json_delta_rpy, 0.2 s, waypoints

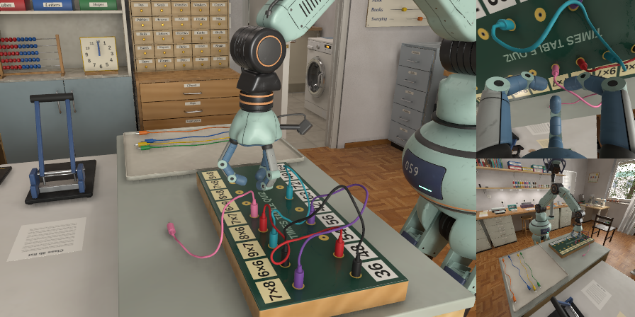R 556 115 109, 1 0 -100, 70 71 0, 27, tips 0 -22 132, 19 11 133, -18 11 133. Base. Camera 768 777 436, -24 -90 -37, -96 26 0

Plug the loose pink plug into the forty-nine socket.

{"arm": {"position": {"x": 7.5, "y": -2.5, "z": 38.8}, "rotation": {"roll": -0.2, "pitch": 0.0, "yaw": 11.6}, "grip": 0.20, "thumb": {"thumb_x": 0.0, "thumb_y": -0.8, "thumb_z": 0.1}, "index": {"index_x": 0.1, "index_y": 0.1, "index_z": 0.0}, "middle": {"middle_x": -0.8, "middle_y": 0.3, "middle_z": -0.1}}}
